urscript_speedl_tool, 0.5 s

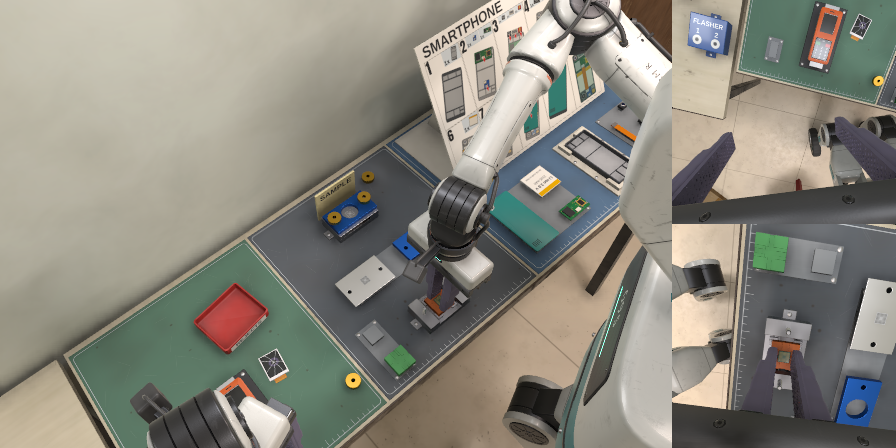R 117 906 462, -1 100 0, -63 0 78, 18. L -127 708 116, 0 100 0, 48 0 88, 128. Base. Camera 1743, -5 83 56, 100 6 0

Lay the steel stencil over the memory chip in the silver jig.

speedl(in_tool([0.001, 0.002, -0.024, 0.00, 0.00, 0.00]), a=5) # right
rq_move(131) # right
speedl(in_tool([0.000, 0.000, 0.000, 0.00, 0.00, 0.00]), a=5) # left
rq_move(0) # left
set_base([0.000, 0.000, 0.000])
